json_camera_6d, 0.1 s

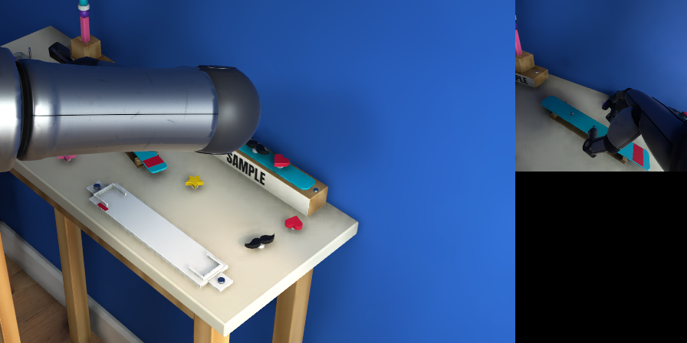R -193 -79 1280, -31 40 86, 84 -31 45, 25, tips 13 13 90, 13 65 91, 5 37 63, -9 34 55. Base. Camera 1612, 6 -76 -65
{"arm": {"position": [-0.193, -0.079, 1.280], "rotation": [-0.449, -0.860, 0.243, 0.839, -0.312, 0.446], "gripper": 0.025, "thumb": [0.013, 0.013, 0.090], "index": [0.013, 0.065, 0.091], "middle": [0.005, 0.037, 0.063], "ring": [-0.009, 0.034, 0.055]}, "base": [0.000, 0.000, 0.000]}

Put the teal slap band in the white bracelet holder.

{"arm": {"position": [-0.196, -0.067, 1.288], "rotation": [-0.455, -0.858, 0.239, 0.834, -0.317, 0.452], "gripper": 0.025, "thumb": [0.013, 0.013, 0.090], "index": [0.013, 0.065, 0.091], "middle": [0.005, 0.037, 0.063], "ring": [-0.009, 0.034, 0.055]}, "base": [0.000, 0.000, 0.000]}
